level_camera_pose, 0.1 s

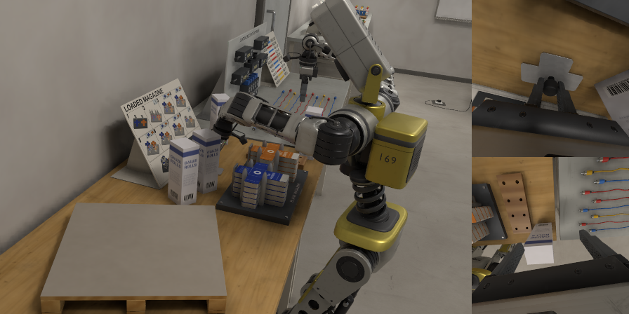R 315 528 1863, 0 100 0, 14 0 99, 110. L -32 744 1601, -25 97 6, -22 0 -98, 25. Base. Camera 771, 4 40 91, 100 -9 0
R579632716500600500514500599110 L492686650475597506478500402025 B500500500

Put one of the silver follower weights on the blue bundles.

L492684650475597506478500402011
